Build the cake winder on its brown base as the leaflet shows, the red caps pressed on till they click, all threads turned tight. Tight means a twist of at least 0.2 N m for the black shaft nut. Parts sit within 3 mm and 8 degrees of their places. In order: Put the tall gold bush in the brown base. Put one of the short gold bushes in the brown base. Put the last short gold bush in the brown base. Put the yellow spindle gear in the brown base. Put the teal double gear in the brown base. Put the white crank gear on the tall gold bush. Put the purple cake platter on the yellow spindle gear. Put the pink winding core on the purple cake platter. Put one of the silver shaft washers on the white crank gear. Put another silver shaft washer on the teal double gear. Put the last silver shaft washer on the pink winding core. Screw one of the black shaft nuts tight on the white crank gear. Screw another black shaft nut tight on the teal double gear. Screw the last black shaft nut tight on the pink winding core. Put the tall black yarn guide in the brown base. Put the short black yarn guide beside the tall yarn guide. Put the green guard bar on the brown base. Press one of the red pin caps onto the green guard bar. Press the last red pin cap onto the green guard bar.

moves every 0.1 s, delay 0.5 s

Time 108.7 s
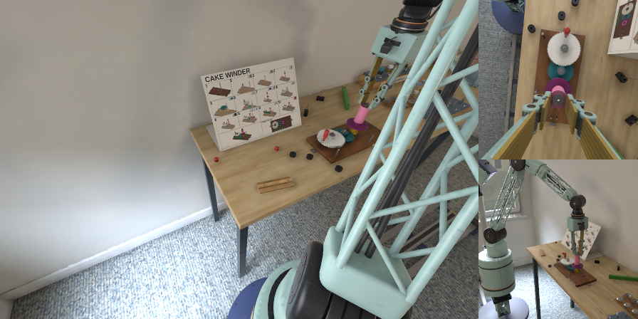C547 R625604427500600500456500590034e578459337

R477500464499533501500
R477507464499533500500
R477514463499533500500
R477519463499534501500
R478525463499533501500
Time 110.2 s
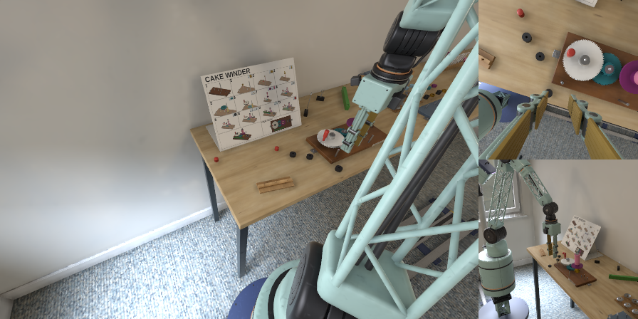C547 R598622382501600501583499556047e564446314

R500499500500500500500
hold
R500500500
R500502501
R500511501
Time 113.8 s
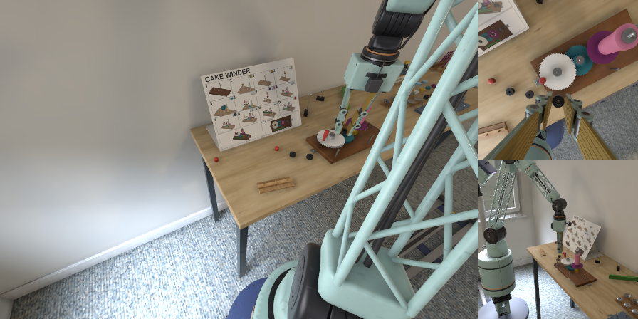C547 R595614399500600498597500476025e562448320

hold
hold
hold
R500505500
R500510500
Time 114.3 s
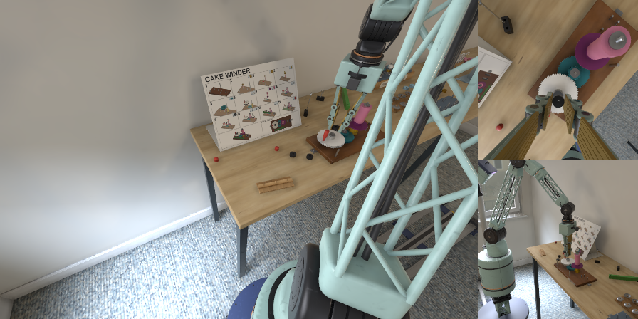C547 R595623412499600499582500443025e565454334

R500512501
R500509501
R500505500
hold
hold
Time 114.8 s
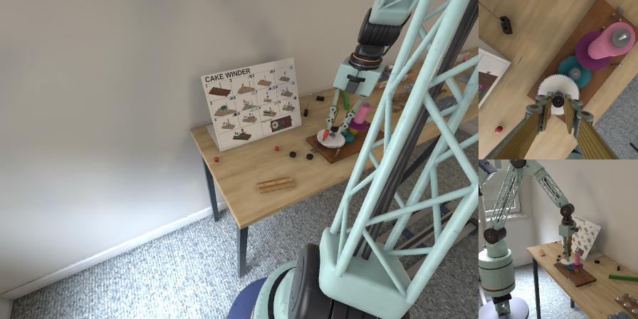C547 R595625412499600500582500442025e566455335

R500502500500514500500
R500502500500528500500
R500502500500533500500
R500502500500531500510
R500502500500520500504
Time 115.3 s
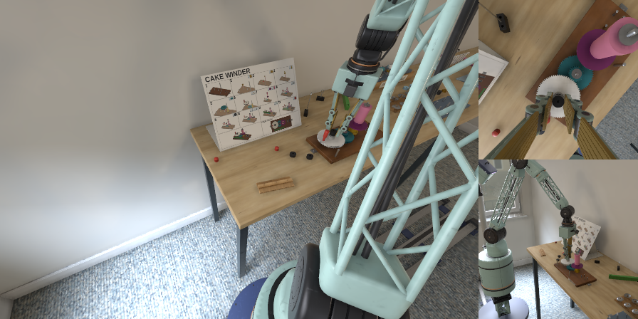C547 R595627412500600500582500442025e567456337

hold
hold
hold
R501499497
R503498496
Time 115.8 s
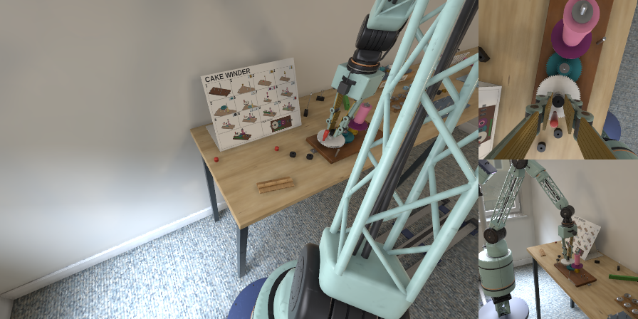C547 R595627412500600500546500411025e567456337

R509498500
R515498505
R510498508
R499498508
R482499499
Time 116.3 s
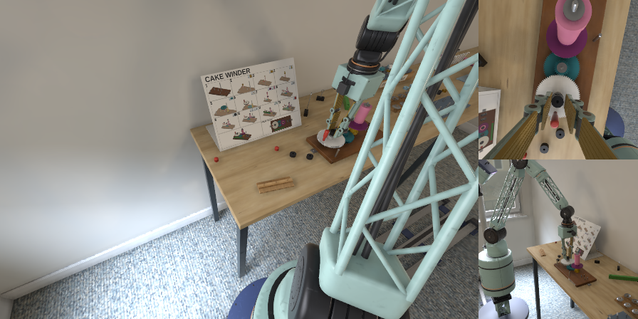C547 R596628411500600500544500410031e567456337

R472500489
R479500486
R498500489
R518501500
R529500510
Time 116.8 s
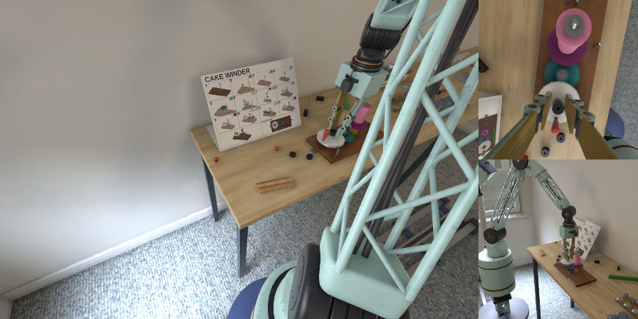C547 R598627414499600499544500410031e569457339

R521500514
R502500512
R481500501
R471500490
R479500486
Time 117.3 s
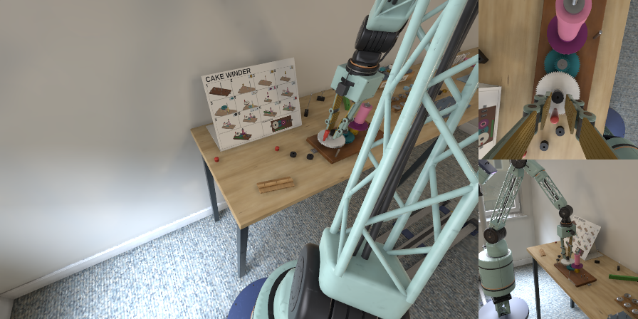C547 R596627411500600501544501410031e566455336

R498500489
R518500499
R529500510
R521500514
R503500512
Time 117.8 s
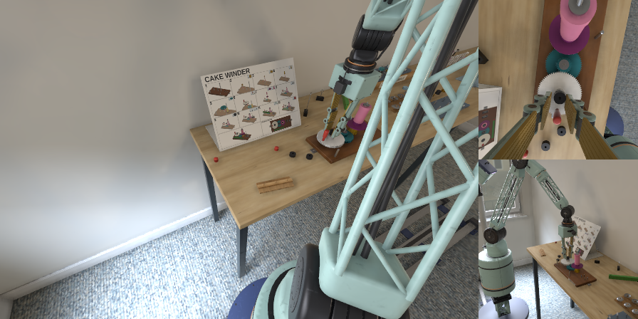C547 R592628411500600499544499410031e566456338

R482500501
R471501490
R478500486
R497500488
R519500499
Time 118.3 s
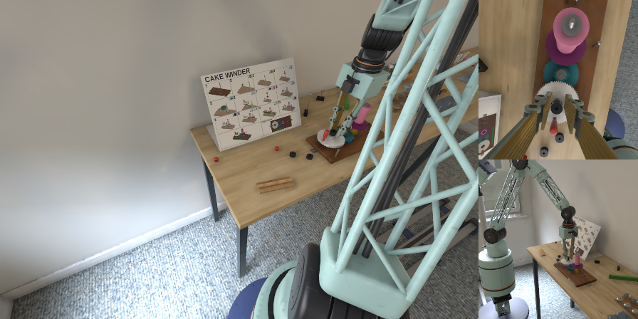C547 R598628414499600500544500410031e569457339

R529501510
R521500514
R502500512
R482500501
R471501490
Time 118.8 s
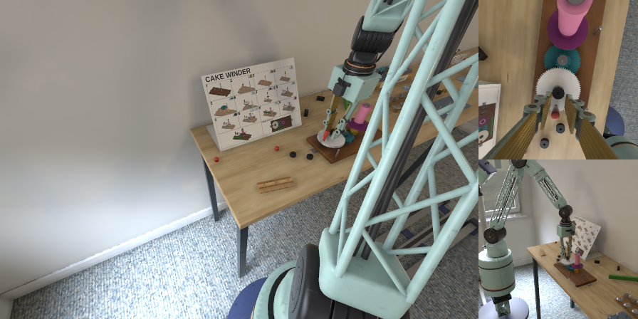C547 R592628410500600501544500410031e565455336

R479500486
R497500488
R518501499
R529501510
R521500514
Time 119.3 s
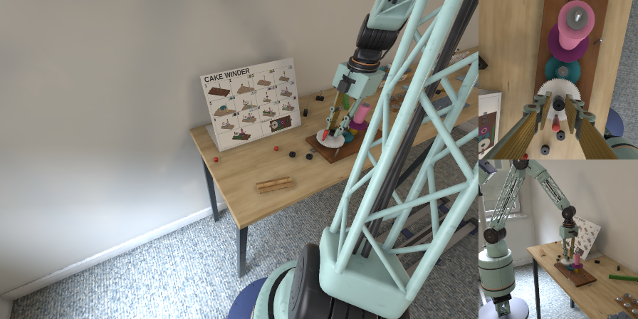C547 R595628413500600499544499410031e567457339

R502500512
R482500501
R471501490
R478500486
R497500488
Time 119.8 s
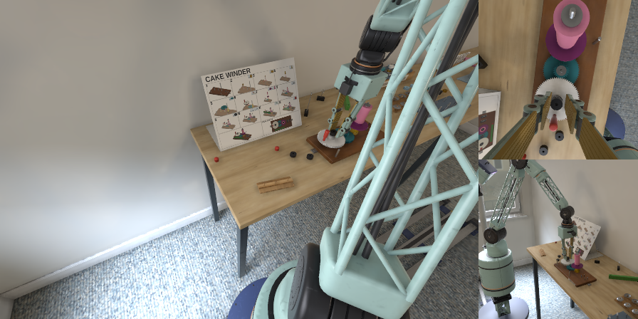C547 R598628413499600501544501410031e568456337

R519500499
R529500510
R521500514
R502500512
R482500501
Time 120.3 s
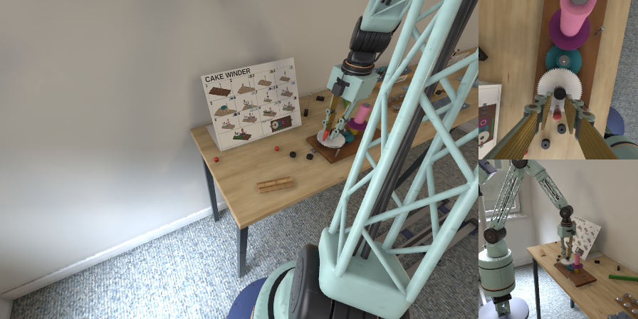C547 R591628410501600500544499410030e565455337

R471500490
R478500486
R497500488
R518500499
R529500510
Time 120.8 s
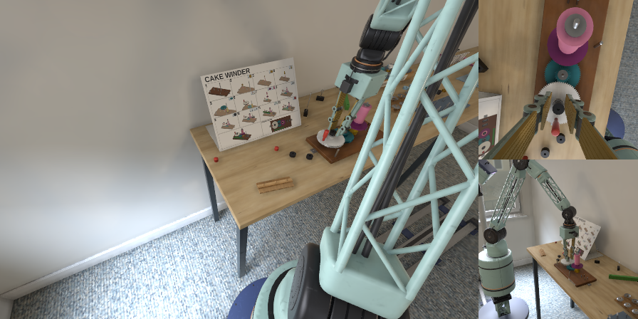C547 R596628414499600499544499410031e567457339

R522501515
R505501513
R490500505
R484500497500499498500
R485500493501492500500
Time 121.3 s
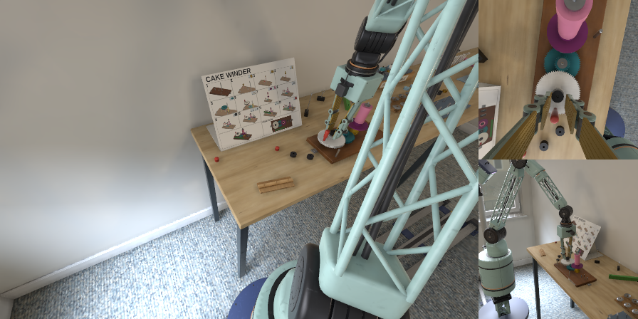C547 R597628412499600501544501410031e568456337

R490501491500485501500
R497500495500476502500
R500500499499470502500
R501500499500480501500
R500500500500493500500
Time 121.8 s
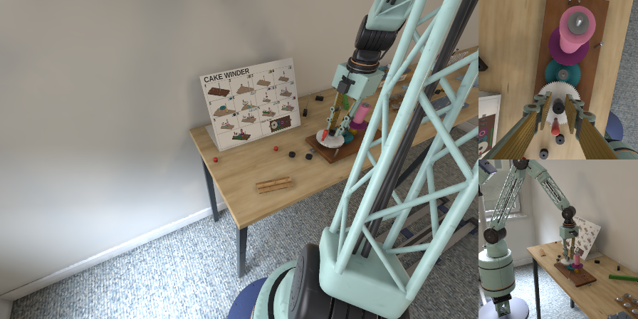C547 R597628414502600500547499412031e567457339

R500500500
R500501501500500500485
R500500500
hold
hold
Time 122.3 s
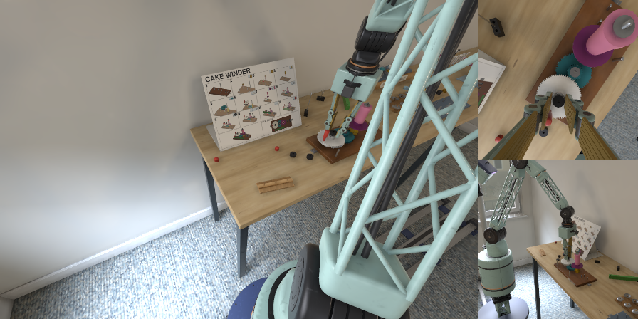C547 R595628412500600500577500436030e567456338

R500500500500503500500
R500500500500516500500
R500500500500530500500
R500500500500536500500
R500500500500535501500
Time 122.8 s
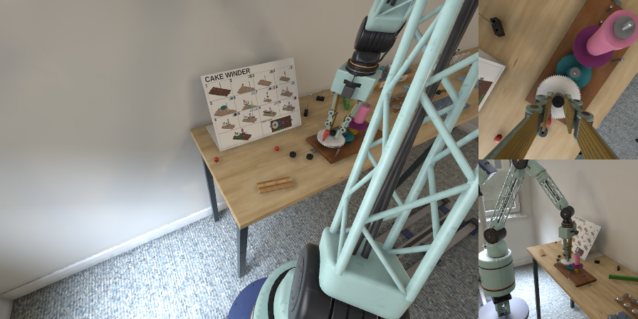C547 R595628412500600500577500437025e567456338

R500500500500525501500
R500500500500512500500
hold
R500499500500502500500
hold
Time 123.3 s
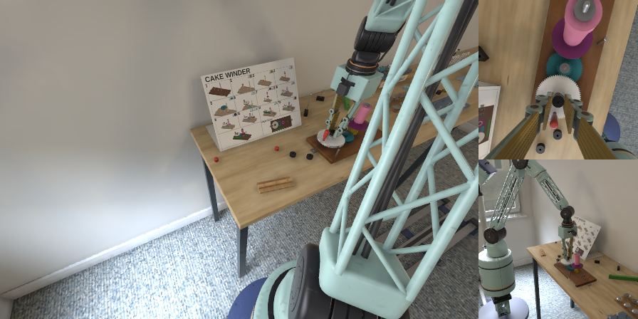C547 R595629412500600500539500408026e567456338

hold
hold
hold
hold
R500498500
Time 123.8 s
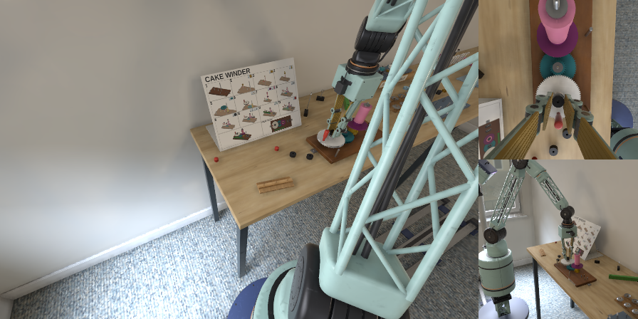C547 R595629412500600500529500404025e567456338

hold
hold
R500498500500501500511
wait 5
R500497500
R500492500
R496482497500499500500
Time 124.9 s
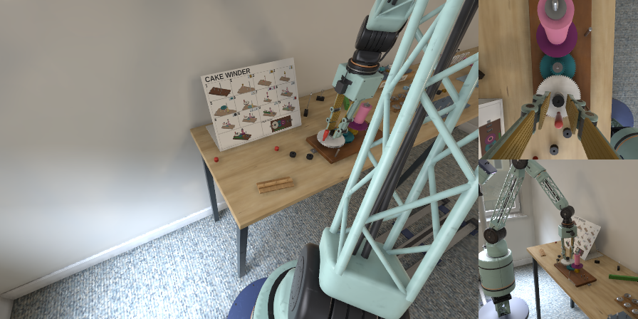C547 R595628412500600500528500404037e567456338

R490472492500498500500
R480469485500497500510
R469474476500495500500
R463487472499493500500
R463500471499493500500
R468519476499494501500
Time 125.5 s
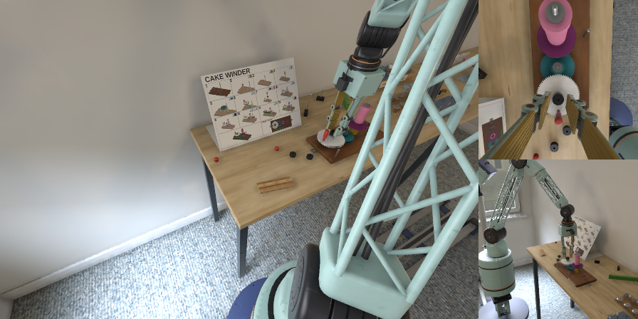C547 R594624411500600500529500404037e565455335

R474533480499495502500
R483540487499497502500
R491538493
R497525497
R500511500
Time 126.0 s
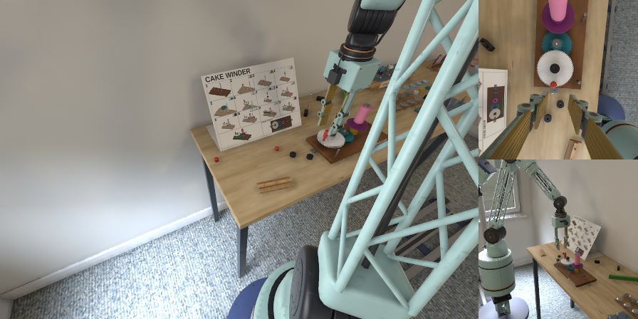C547 R577615398501600501539500408047e553446318

hold
hold
R500510499
R500521499
R500525500
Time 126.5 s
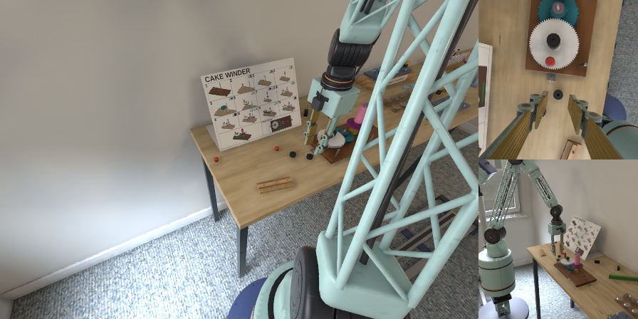C547 R571632393500600500542500409047e554450328

R500521500
R500515500
R500510500
hold
hold
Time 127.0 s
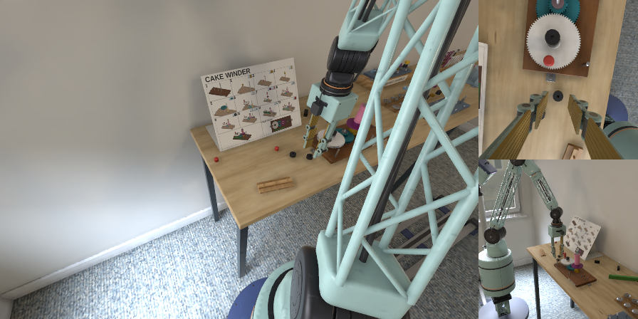C547 R571638393500600500542500409047e556453335

hold
R500500500500500500468
hold
hold
hold
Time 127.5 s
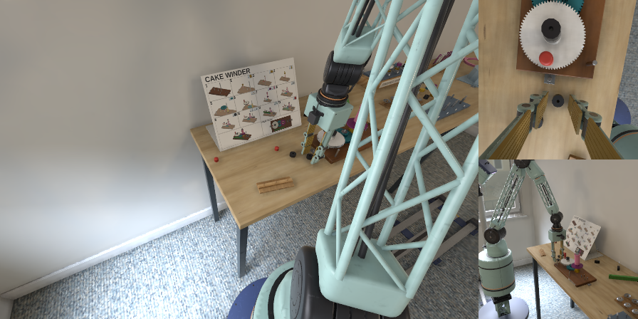C547 R571644393500600500542500409047e557455339

hold
hold
hold
hold
hold
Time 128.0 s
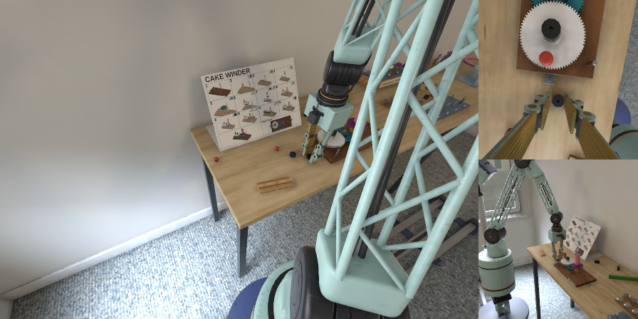C547 R571644393500600500542500409026e557455339

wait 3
R500501500
hold
hold
R500496500
R500488500
R500473500
R501460501500499500500
R506453504
R512453508499498500500
R521458514499496500500
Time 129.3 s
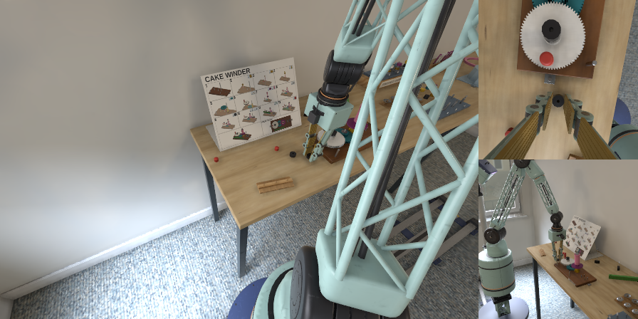C547 R571643393500600500542500409025e557455338

R529467520499494500500
R537480526499493500500
R542491529500493499500
R544503529500492499500
R544511529501492498500
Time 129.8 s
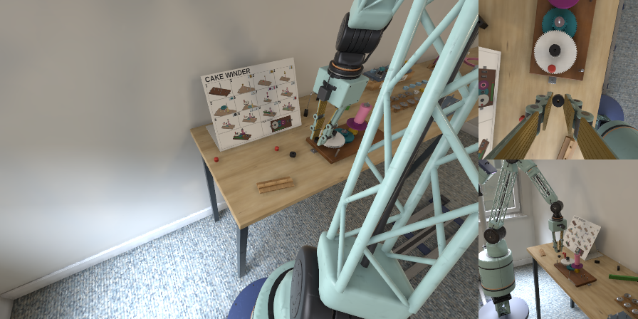C547 R574620396500600501545501411025e554447322

R543520528501493498500
R539524525501493498500
R530526520502494498500
R520522514502496498500
R511513507
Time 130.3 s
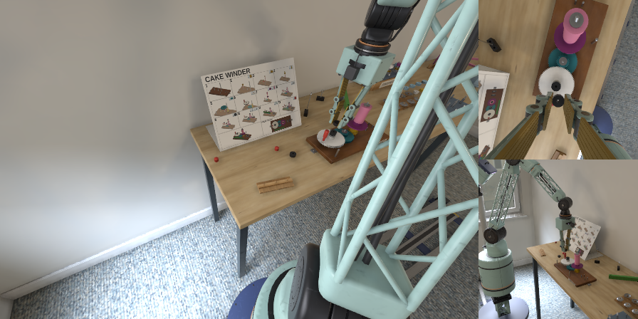C547 R595614409498600499557500418025e562450326

R504505502
hold
hold
R500505501
R500509501
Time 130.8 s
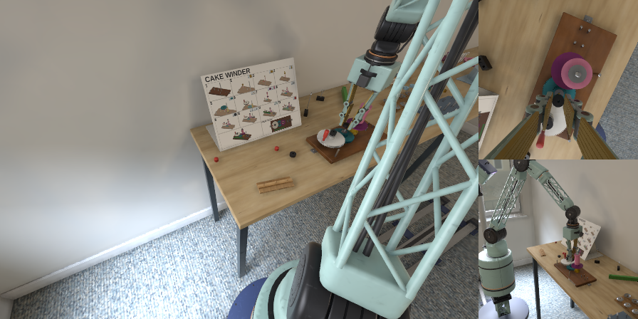C547 R611625420498600499565500424025e575460341

R500511500
R500509499
R500506500
hold
hold
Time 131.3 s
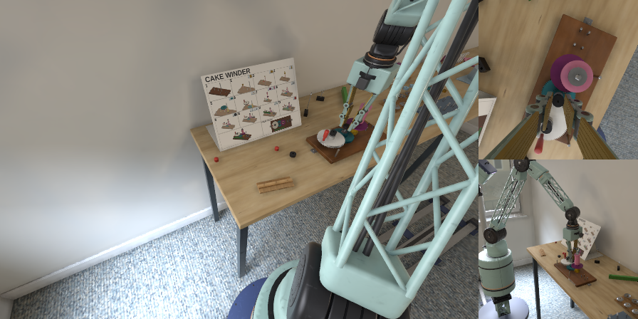C547 R611627420500600500565500424025e575460342

R500502500500514500500
R500502500500525500510
R500502500500519500505
hold
hold
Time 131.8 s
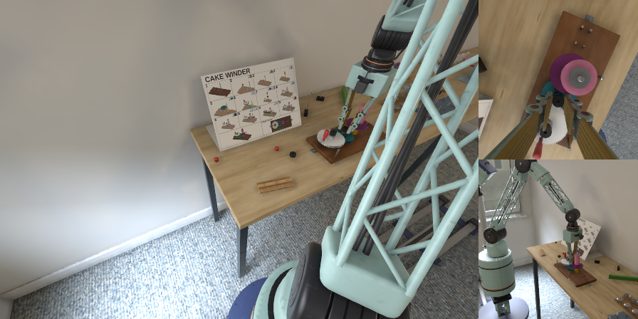C547 R611630420500600500565500424025e576462344

hold
R498499496
R497499493
R502499496
R508499502
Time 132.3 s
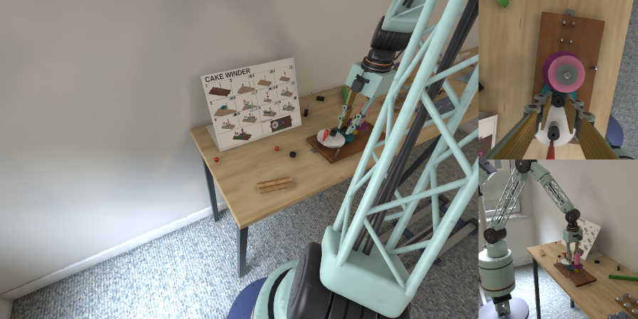C547 R611630420500600500544500410030e576462344

R506499507
R498499508
R486499501
R480499493
R486499489
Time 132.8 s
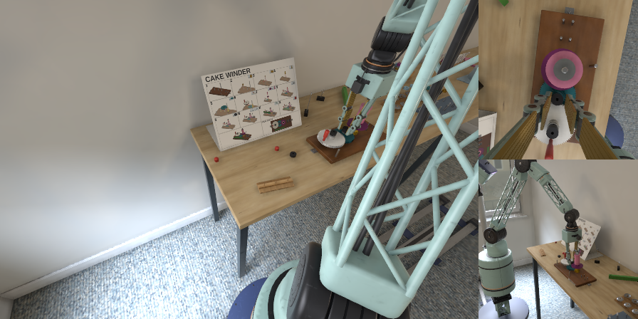C547 R612630419500600500544501410031e576462344

R499500490
R514501498
R521500508
R515500512499501500500
R501500511
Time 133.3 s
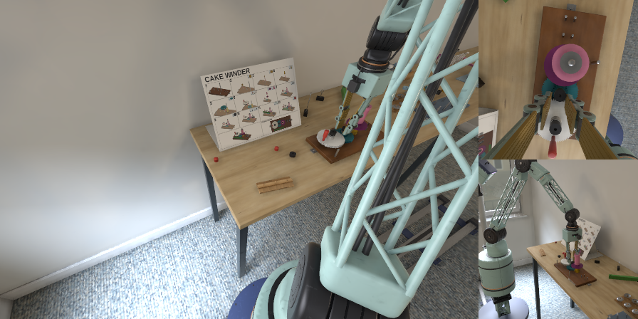C547 R607630418501600500544500410030e573460343

R486500504
R479500494
R485500489
R499500489
R514500497
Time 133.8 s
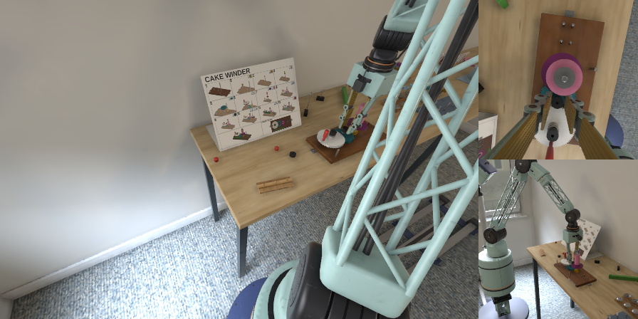C547 R612630421499600500544500410030e577462344

R521500507
R516500512
R501500511
R485500503
R479500494
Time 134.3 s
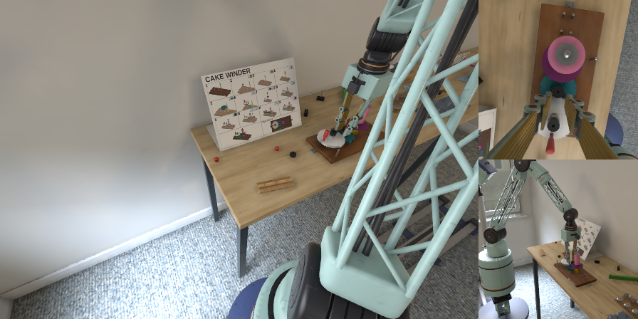C547 R608630417500600500544500410032e573460342

R486500489
R499500489
R514500497
R521500508
R516500512
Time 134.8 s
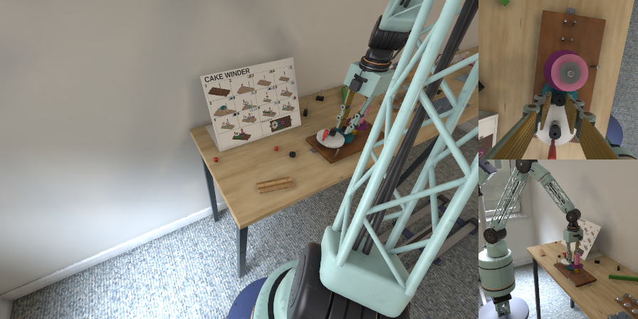C547 R609630420500600499544499410031e575462345

R501500511
R486500503
R479500494
R485500489
R499500489
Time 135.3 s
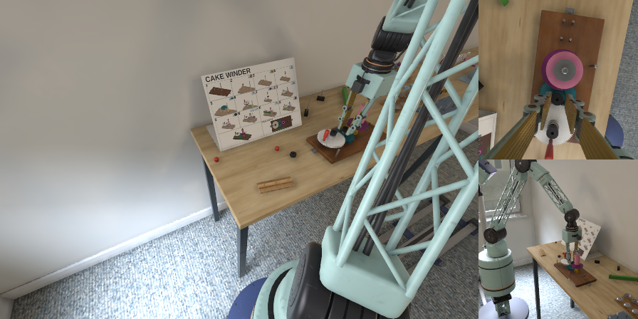C547 R612630420499600500544500410030e577462344

R514500497
R521500508
R516500512
R501500511
R485500503
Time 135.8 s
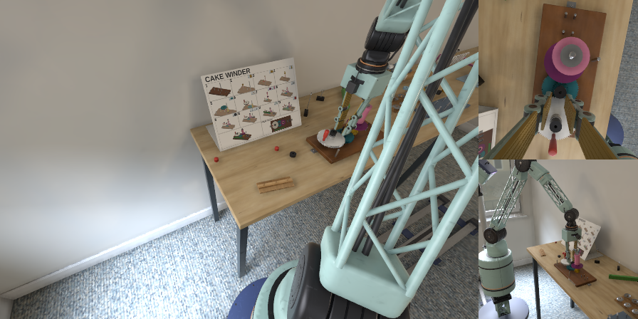C547 R607630417501600500544500410030e573460343

R479500494
R486500489
R499500489
R514500497
R521500508
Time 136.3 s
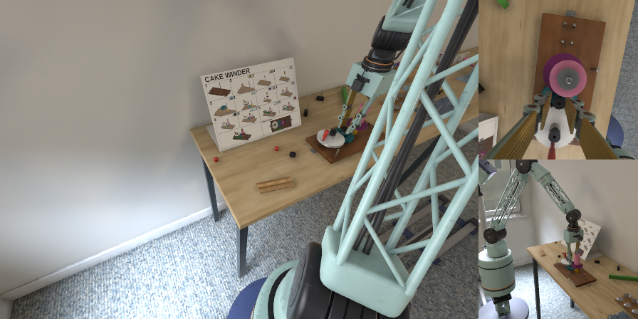C547 R611630421499600499544499410032e576463345

R515500512
R501500511
R486500503
R479500494
R485500489
